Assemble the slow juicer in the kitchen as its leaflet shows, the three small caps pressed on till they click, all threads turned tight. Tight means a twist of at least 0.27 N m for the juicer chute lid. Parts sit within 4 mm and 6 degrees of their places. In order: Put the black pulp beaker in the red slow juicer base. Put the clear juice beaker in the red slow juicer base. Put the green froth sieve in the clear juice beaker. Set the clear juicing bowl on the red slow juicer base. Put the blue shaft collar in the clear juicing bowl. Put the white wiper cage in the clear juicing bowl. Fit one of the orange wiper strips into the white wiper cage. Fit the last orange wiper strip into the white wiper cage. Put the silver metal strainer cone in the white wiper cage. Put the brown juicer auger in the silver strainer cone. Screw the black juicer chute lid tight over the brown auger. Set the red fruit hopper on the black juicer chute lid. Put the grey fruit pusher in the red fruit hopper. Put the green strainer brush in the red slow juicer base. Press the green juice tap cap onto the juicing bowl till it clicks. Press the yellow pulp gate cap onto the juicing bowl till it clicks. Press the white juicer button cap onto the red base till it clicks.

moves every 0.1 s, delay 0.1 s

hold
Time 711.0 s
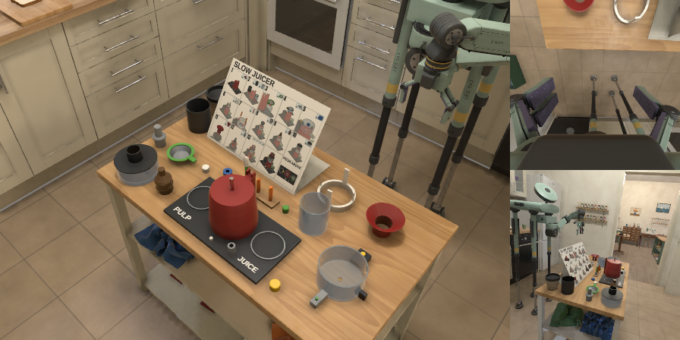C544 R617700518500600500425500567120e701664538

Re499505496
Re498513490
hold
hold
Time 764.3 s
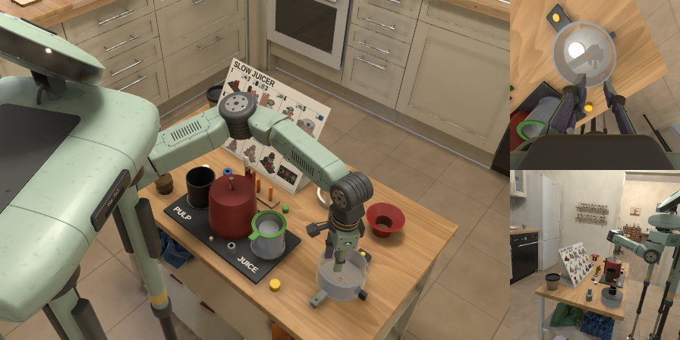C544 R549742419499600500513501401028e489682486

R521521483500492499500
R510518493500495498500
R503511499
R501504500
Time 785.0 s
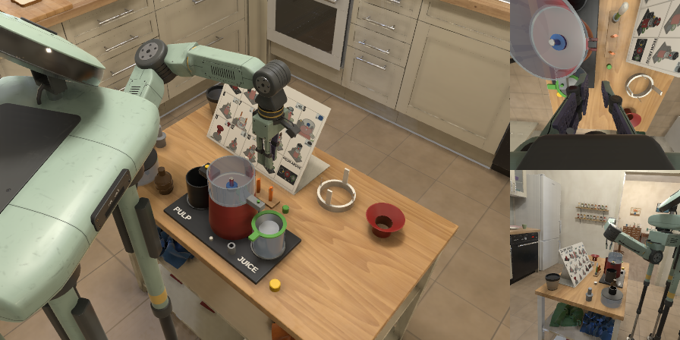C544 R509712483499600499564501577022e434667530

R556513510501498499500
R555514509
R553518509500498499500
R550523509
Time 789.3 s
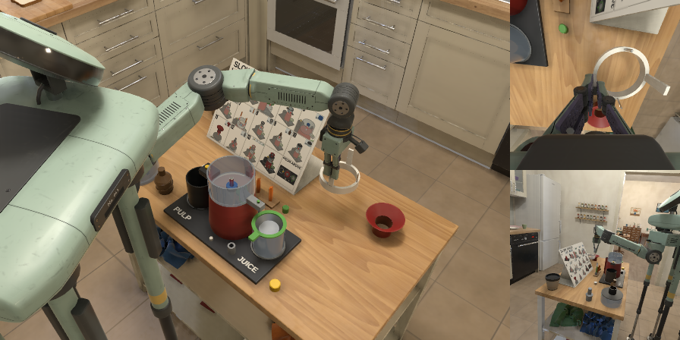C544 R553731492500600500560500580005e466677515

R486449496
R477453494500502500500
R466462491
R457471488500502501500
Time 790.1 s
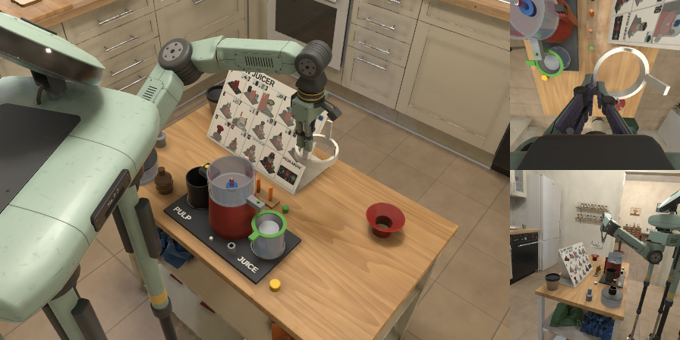C544 R528700484501600501564499577005e448660520

R446490485499502501500
R446490485499502501500
R446491485
R448491485500501502500
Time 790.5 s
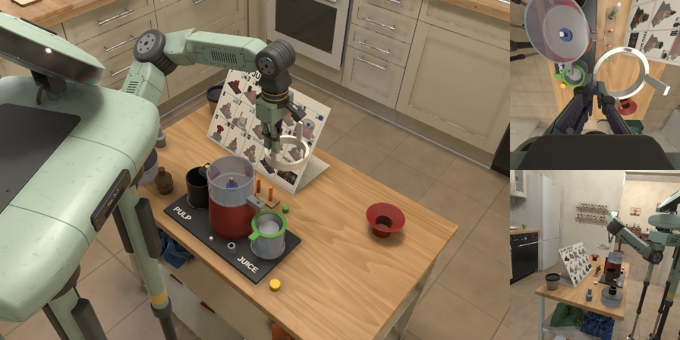C544 R509696479501600500565499576005e432656525

R447491485500502502500
R448492486499502501500
R449499486499502501500
R454506487
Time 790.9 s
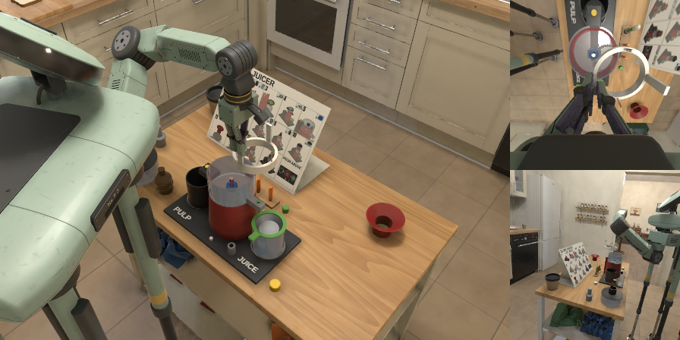C544 R488692472500600501567499574005e418655527

R468512491500501501500
R484515496
R495511499499501501500
hold
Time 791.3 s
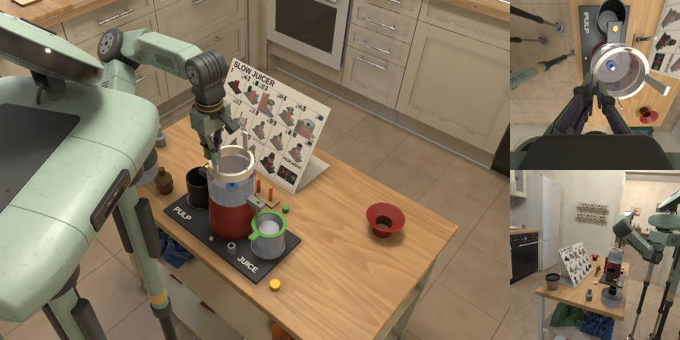C544 R471696468500600501569499573005e409657529

hold
hold
R501504499500499500500
R501508499500498500500
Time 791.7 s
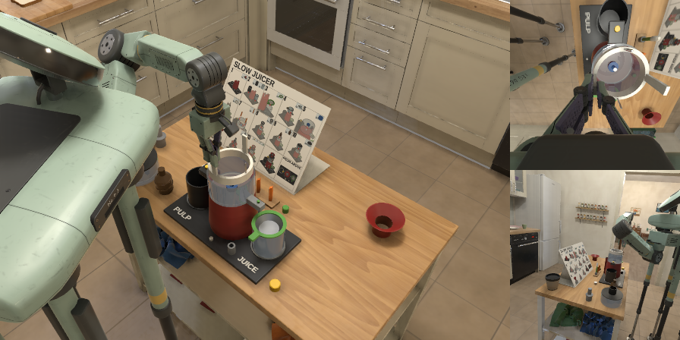C544 R471697468499600500569500572005e409658529

R500511499
R500511500
R500515500
R500518500
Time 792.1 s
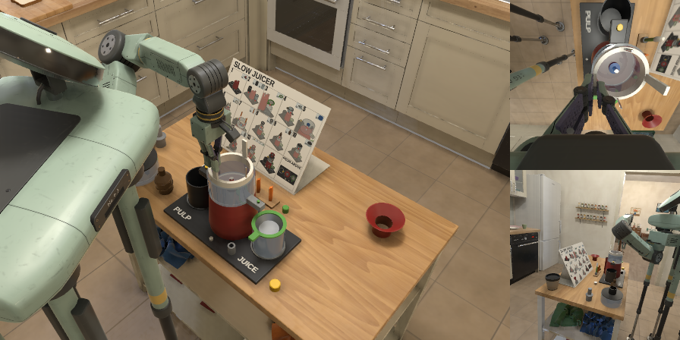C544 R471701468499600500568500573005e409659530

R500520500
R500520500
R500518500
R500516500
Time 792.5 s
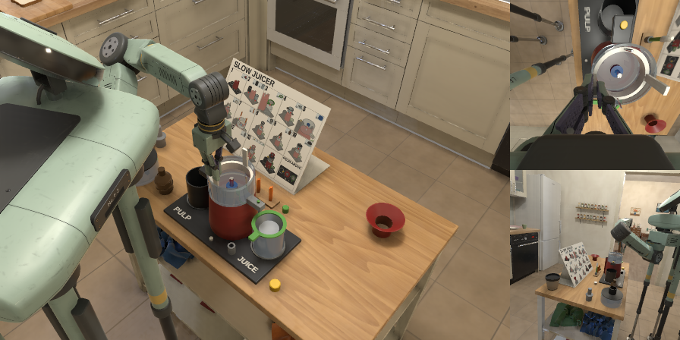C544 R471710468499600500568501573005e409662531

R500513500
R500510500
R500506500
hold
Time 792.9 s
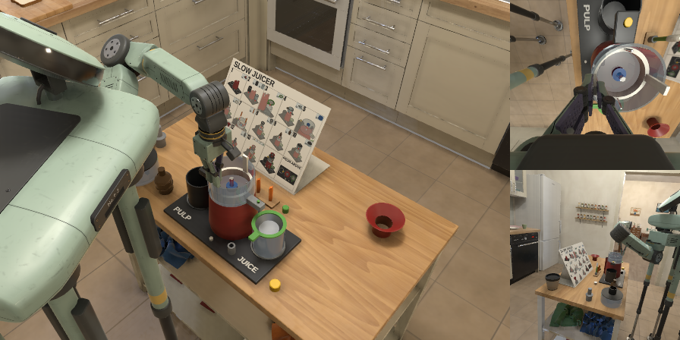C544 R471715467499600500568501573005e409664532

hold
R500500500500500500512
hold
hold
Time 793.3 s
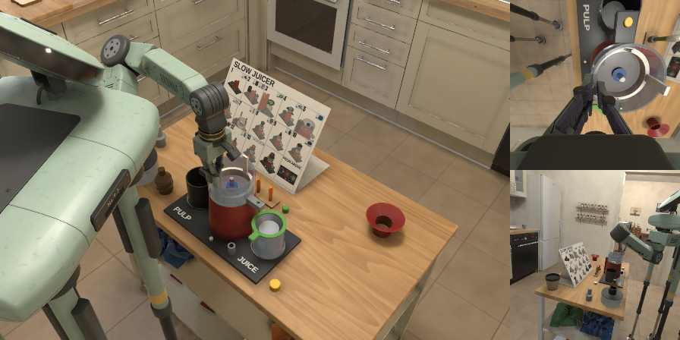C544 R471715468500600500568500573008e409664532

hold
hold
hold
R500491500
R500482500500499500504
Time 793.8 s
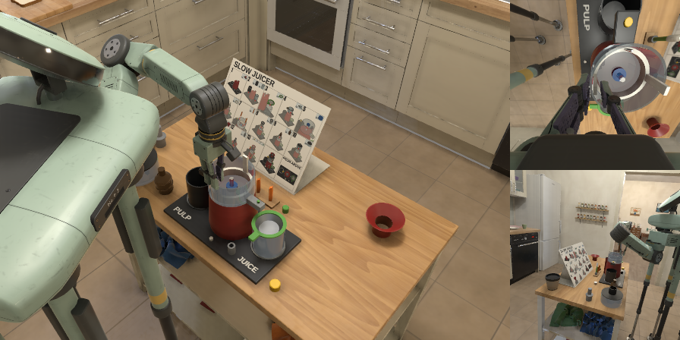C544 R471715468499600500568500573018e409664532

R502475502500496500500
R506474505500491500500
R515480513500486500500e504494497
R524489519500482500500e513506502
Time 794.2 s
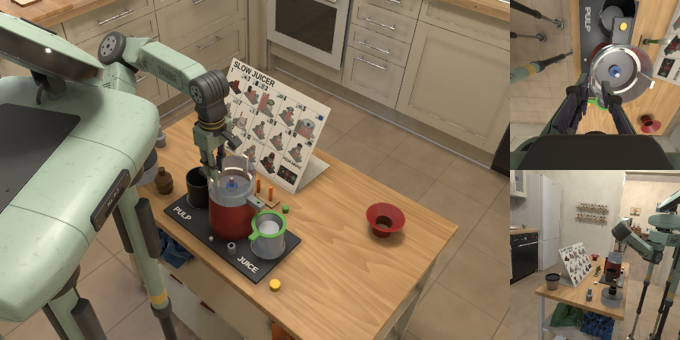C544 R472706468500600500563500577022e408660530

R531496525500481500500e515506502
R533500526500480500500e511499499
R534501527500480500500
R535502528501480500500
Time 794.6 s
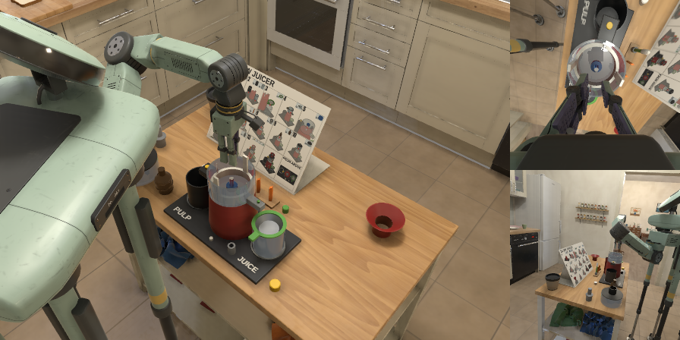C544 R484703478499600499541501591022e413661531

R535502529501480499500e518506501
R535503528501480499500e521511503
R532507525500480499500e518508501
R528511522501480499500e513501498
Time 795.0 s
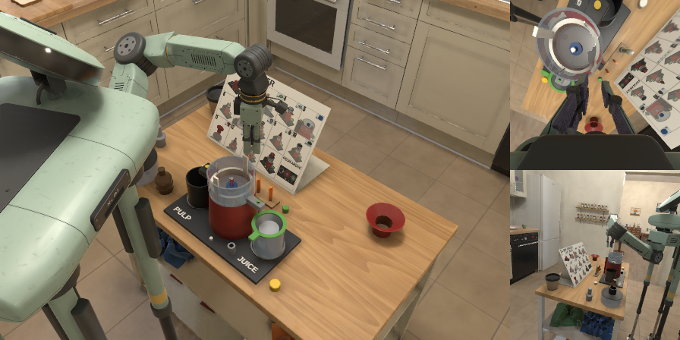C544 R498704490499600499513501599022e420662531

R523517518501480499500
R518523514501480499500
R512530510501480499500e505511504
R507536506501480500500e505523509
